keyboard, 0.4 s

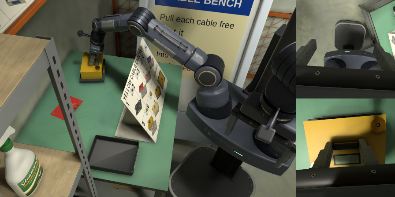R -277 894 1087, -32 95 -3, -8 0 100, 49. L 252 476 299, 0 100 0, -75 0 66, 110. Base. Camera 987, 3 74 67, 100 -4 0

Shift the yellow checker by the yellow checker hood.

R> d60 f3 s49 x10
